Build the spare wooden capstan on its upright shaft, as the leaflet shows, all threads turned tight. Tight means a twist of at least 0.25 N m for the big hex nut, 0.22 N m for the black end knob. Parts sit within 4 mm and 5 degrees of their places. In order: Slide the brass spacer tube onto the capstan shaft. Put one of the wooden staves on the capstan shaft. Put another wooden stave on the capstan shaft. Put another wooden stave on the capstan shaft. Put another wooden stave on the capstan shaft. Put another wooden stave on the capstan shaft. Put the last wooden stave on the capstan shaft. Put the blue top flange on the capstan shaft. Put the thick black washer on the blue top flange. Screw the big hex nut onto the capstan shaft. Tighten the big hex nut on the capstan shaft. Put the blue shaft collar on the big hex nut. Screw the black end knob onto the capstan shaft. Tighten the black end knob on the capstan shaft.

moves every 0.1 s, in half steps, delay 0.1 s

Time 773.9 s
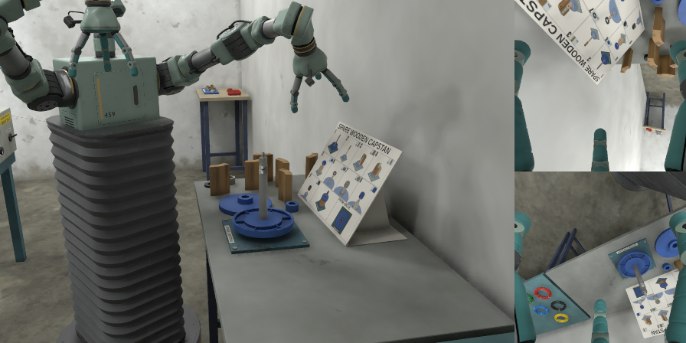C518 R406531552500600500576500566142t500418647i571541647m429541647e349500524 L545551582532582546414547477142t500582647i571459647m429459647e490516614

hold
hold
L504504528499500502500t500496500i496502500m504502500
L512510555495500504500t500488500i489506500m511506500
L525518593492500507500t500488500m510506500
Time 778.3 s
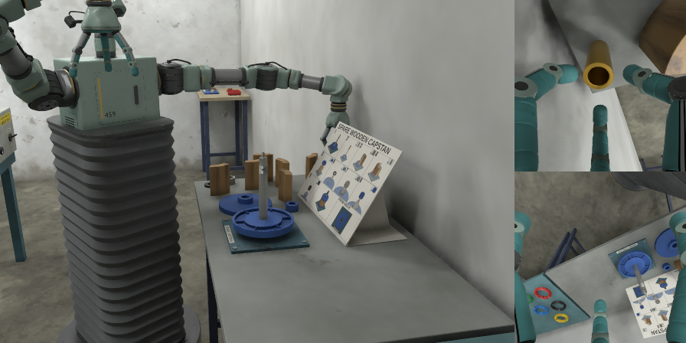C518 R407531552500600500576500566142t500418647i571541647m429541647e348500523 L581622692500600500406500465053t500535646i530483646m470483647e512553703

L499528498
L498524499
L496518501
L496510499
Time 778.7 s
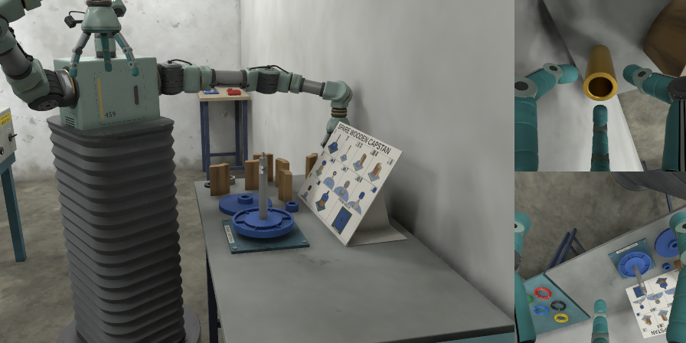C518 R407531552500600500576500566142t500418647i571541647m429541647e348500523 L581627692499600499406499466053t500535646i530483646m470483647e512555701

L496504499
L496500499
hold
hold
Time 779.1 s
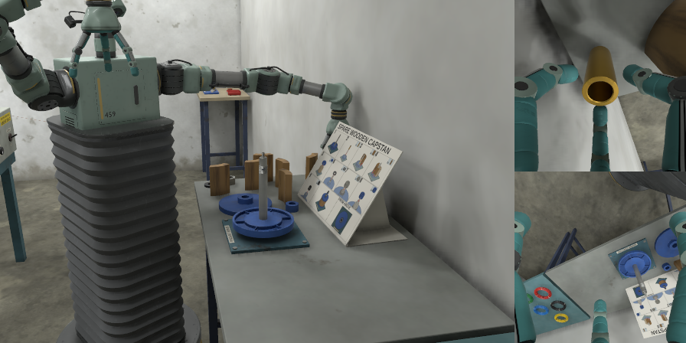C518 R407531552500600500576500566142t500418647i571541647m429541647e348500523 L581628692500600499406499466053t500535646i530483646m470483647e513556701

Lt500497500i497502500m504502500
Lt500496500i496502500
Lt500496500i496502500m504502500
Lt500496500i496502500m504503500
Lt500496500i496502500m504503500
